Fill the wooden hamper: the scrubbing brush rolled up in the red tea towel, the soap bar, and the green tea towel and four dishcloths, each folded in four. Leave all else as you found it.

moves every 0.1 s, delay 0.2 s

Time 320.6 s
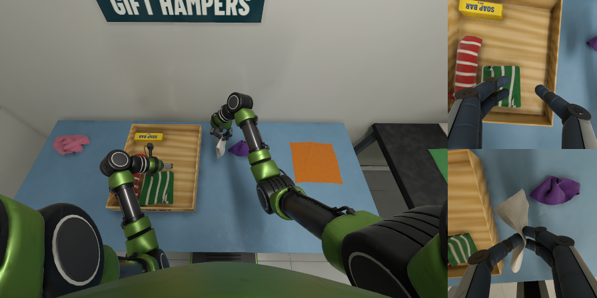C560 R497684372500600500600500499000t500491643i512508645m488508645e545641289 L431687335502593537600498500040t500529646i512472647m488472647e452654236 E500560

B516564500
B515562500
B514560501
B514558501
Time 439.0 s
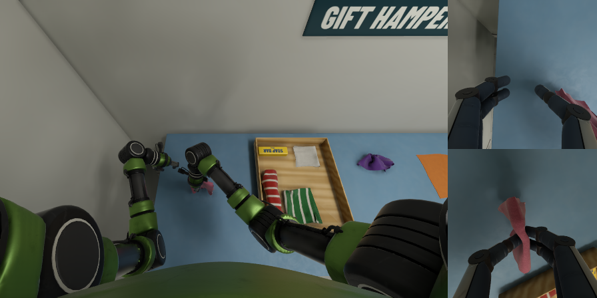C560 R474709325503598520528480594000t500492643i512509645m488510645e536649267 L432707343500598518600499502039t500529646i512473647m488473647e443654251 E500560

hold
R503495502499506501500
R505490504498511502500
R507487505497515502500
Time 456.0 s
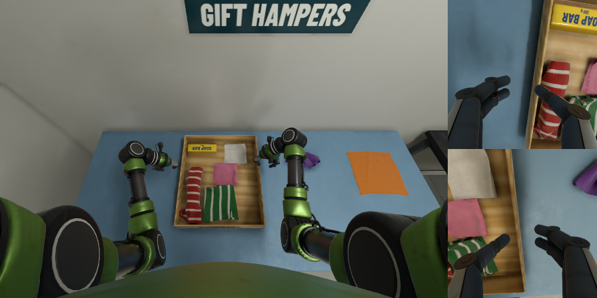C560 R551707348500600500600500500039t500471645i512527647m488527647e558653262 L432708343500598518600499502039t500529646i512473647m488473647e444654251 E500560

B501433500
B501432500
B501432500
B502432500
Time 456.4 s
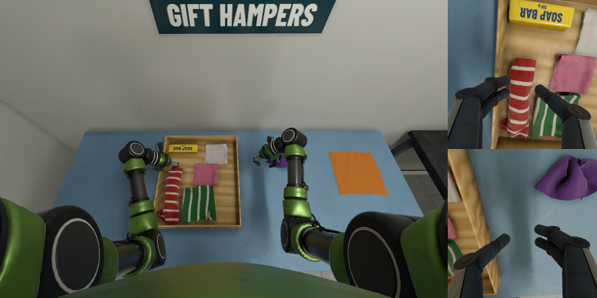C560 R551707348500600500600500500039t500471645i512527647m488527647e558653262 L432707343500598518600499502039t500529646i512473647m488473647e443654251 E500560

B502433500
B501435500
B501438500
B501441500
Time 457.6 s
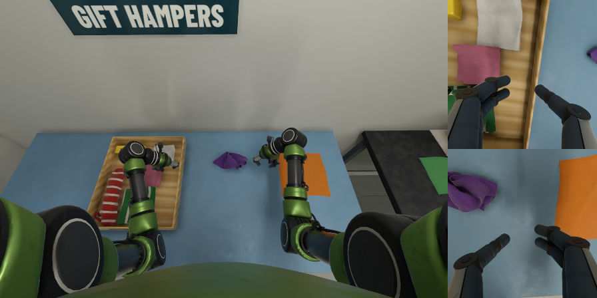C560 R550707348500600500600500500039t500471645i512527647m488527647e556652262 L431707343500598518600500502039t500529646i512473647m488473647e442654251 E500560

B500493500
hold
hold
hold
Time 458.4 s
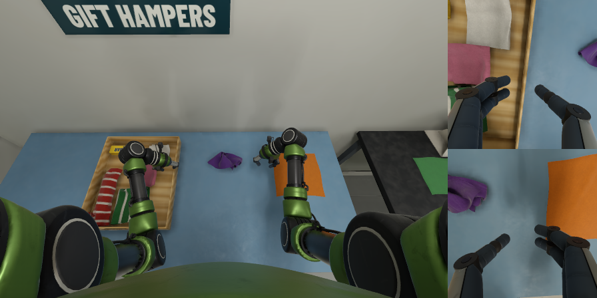C560 R551707348500600500600500500039t500471645i512527647m488527647e558652262 L432708343500598518600499502039t500529646i512473647m488473647e443654251 E500560

R487507507500510500500 L528503512497489498500
R486507507500510500500 L529504512497488498500
R487507507501510500500 L528504512498488498500
R487507507501510500500 L528504511498488498500
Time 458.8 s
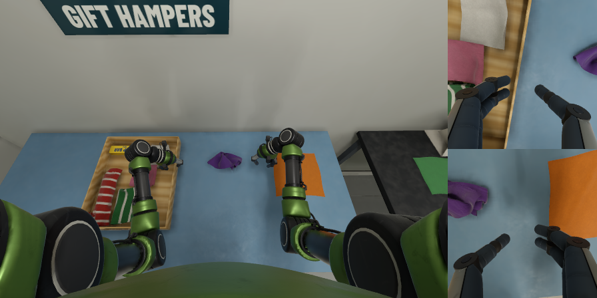C560 R548709349500600500600500493039t500471645i512527647m488527647e557652262 L438708346500599516599499511039t500529646i512473647m488473647e443654252 E500560

R487507506501510500500 L527505511498488498500
R487507506501510501500 L527505510498488498500
R487508507500510501500 L526506510498488499500
R487508507500510500500t500501500i500499500m500499500 L526506509498488499500
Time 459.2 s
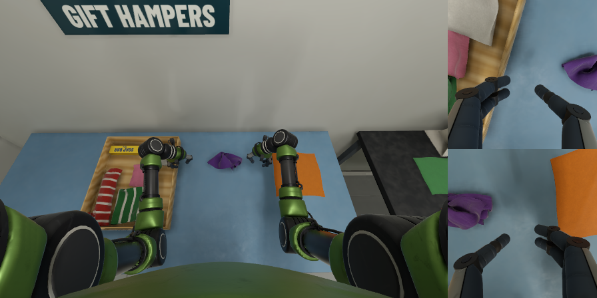C560 R543712352501600500598499480039t500471645i512527647m488527647e556652262 L448710350500599512597497526039t500529646i512473647m488473647e444654253 E500560

R487507507500510500500 L525507508498489499500
R487507507501511500500 L524507508498490499500
R487507507501511500500 L524507507498490499500
R487507507501510500500 L523508507499490499500
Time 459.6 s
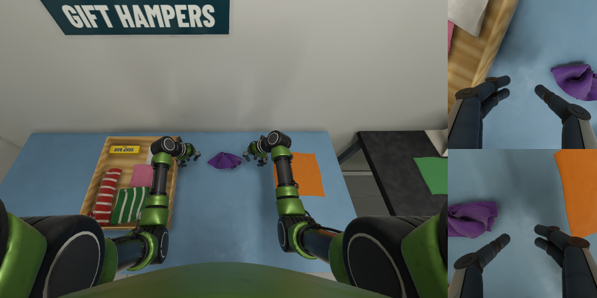C560 R538715355500600499595500468038t500472645i512527647m488527647e555652263 L458713354499600508592497540039t500529646i512473647m488473647e445653256 E500560

R487507507501510500500 L523509506499490499500
R487507507501510500500 L523510506499490499500
R486507507500510500500 L523510506499490499500
R487507507500510500500 L522511506499491500500
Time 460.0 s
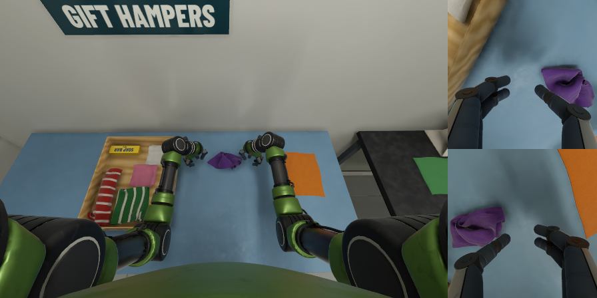C560 R533718358500600500590500456037t500472645i512527647m488526647e554652264 L466716357499600506586498552039t500529646i512473647m488473647e446653258 E500560

R487507507500510500500 L521511506498491500500
R487507506501510500500 L521511506498490499500
R487507507501510500500 L521512505499490499500
R486507507501510501500t500501500m500499500 L520513504499490499500t500499500
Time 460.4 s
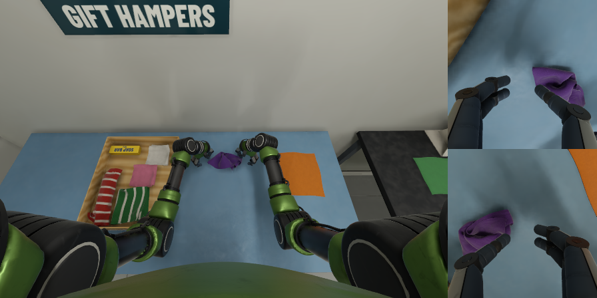C560 R528721361500600500583499445037t500472645i512527647m488526647e553652266 L474720359499600503579499562039t500529646i512473647m488473647e448652262 E500560

R487507507500511501500 L519513503499491500500
R487506506500510500500 L518512503499491500500
R492504504 L512509501499494500500
R496501502501503500500
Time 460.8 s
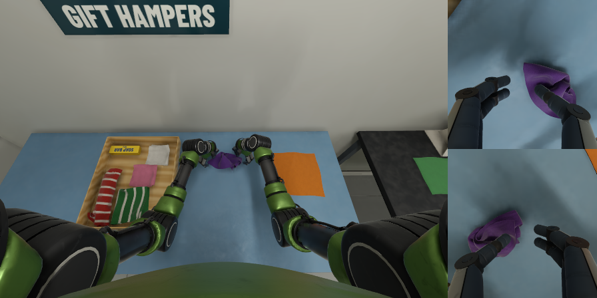C560 R523724364500600500575500434036t500473645i512527647m488526647e551651268 L482725361499600501570500571038t500528646i512473647m488473647e450651266 E500560

hold
hold
Rm500501500
L500499499
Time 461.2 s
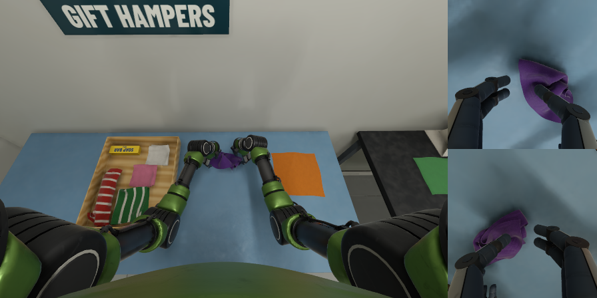C560 R521725365500600500571500430036t500473645i512527647m488526647e551651269 L485727362499600500566500575038t500528646i512473647m488473647e451651267 E500560

hold
hold
L499500500
hold
hold
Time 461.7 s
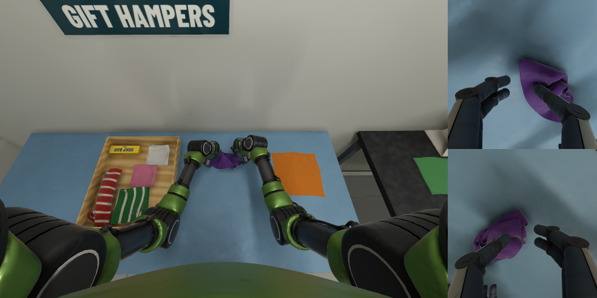C560 R521725365500600500571500430036t500473645i512527647m488526647e551651269 L485727362499600500567500575038t500528646i512473647m488473647e451651267 E500560

hold
R497501500499500499500t500502500i500498500m500498500 L500503499500498500500t500499500i500501500m500501500
R495503502498499498500t500506499i500496499m500495499 L501507500500496500500
R493504503497499497500t500503500i500498500m500498500 L502510501499495500500t500495499i500504499m500504499
R494504503497499496500t500507498i500494499m500494499 L502510502499495500500t500498500i500503500m500503500
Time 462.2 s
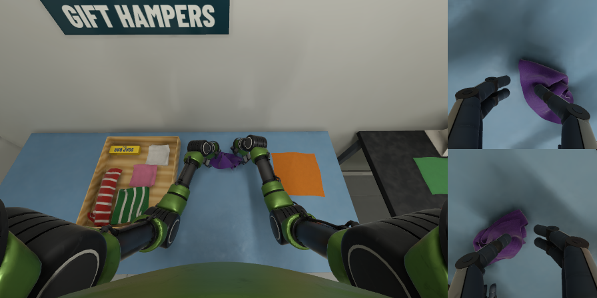C560 R521725365501600500571499430034t500474645i512526646m488526647e550651270 L485728362499600500565500576037t500527646i512473647m488473647e451651268 E500560

R494504503497500496500t500498501i500499501m500500501 L502510501500495500500t500495499i500504499m500505499
R495504502497500496500t500499501i500501501 L502510501500495501500t500499500i500502500m500502500
R496504501497499497500t500497501i500501500m500501500 L501510500500496501500t500496499i500503499m500503499
R497504501497499497500 L500509499500496501500t500501501i500500501m500500501
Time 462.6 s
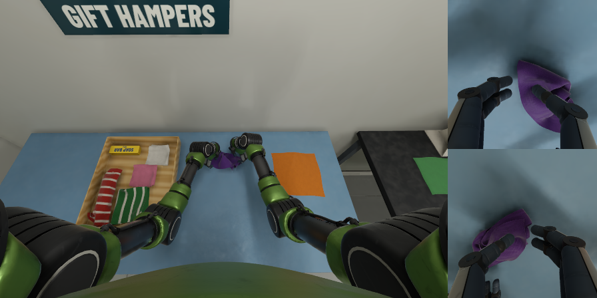C560 R519727366505600496572493431027t500478645i512522646m488522647e548649274 L485732363499600499560501580029t500523645i512477646m488477646e452650269 E500560

R499505500 L500509499500497500500
R499505499 L500508499
R500505499 L500508500t500501500
R500505499 L500508499
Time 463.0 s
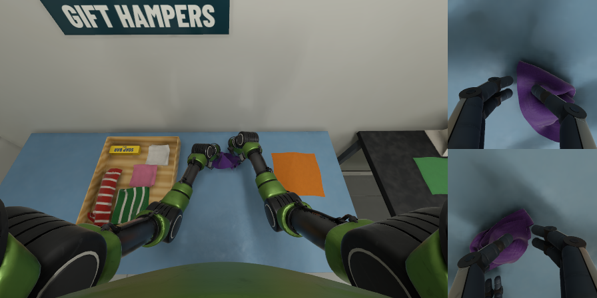C560 R518729367509599492572489432029t500476645i512523646m488522646e547647278 L486736363499600498557502582029t500523646i512477647m488477647e453650271 E500560

R500505499 L500508499
R500505499 L500508499
R500506499 L500507499
R500505499 L500507499
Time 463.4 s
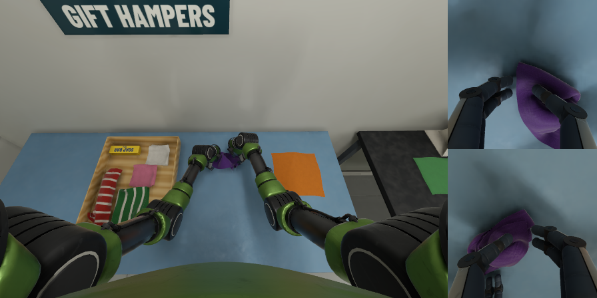C560 R518731367509599492572489432029t500476645i512523646m488522646e547647279 L486739363499600499557502582030t500524646i512477647m488477647e454649273 E500560

R500503499 L500504499
Ri500501500m500501500 Lt500499500i500501500m500502500
R499500499t500504499i500498500m500498500 Lm500501500
R499500500t500503500 L500501499m500502499
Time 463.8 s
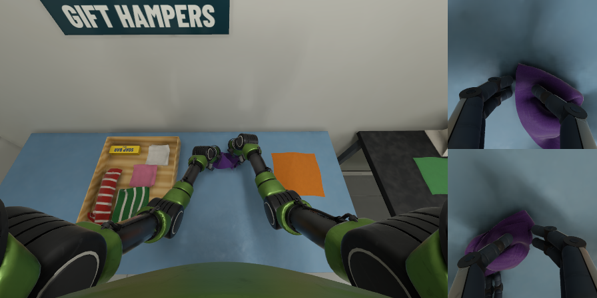C560 R518733367509599492572489432029t500476645i512523646m488522646e546647280 L486741363499600499557502582029t500523645i512477647m488477647e454649274 E500560

R499500501t500507498i500495499m500495499 L500501499499500501500t500494498i500506498m500506498
R499500501t500501500i500498500m500498500 L500501499t500487496i500511497m500511497
Rt500503499i500498500m500497500 L500501499t500480492i500516494m500516494
R499499500t500508497i500494498m500493498 L501500500499500500500t500481491i500516494m500516494
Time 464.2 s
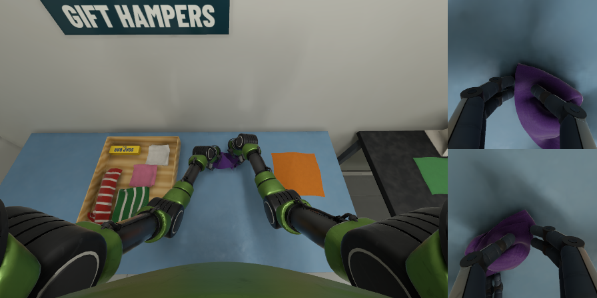C560 R518733367509599492572489432022t500481644i512520646m488519646e546647280 L486742363499600498557502582022t500520644i512481646m488481646e454649274 E500560

R499499500t500501500i500499500m500499500 Lt500489496i500510497m500510497
R498500500t500507498i500494498m500494498 L501499500499500501500t500499502i500502501m500502501
R499500499t500498502i500501501m500501501 Lt500502503i500499502m500500502
Rt500505499i500495499m500495499 Lt500503503i500499502
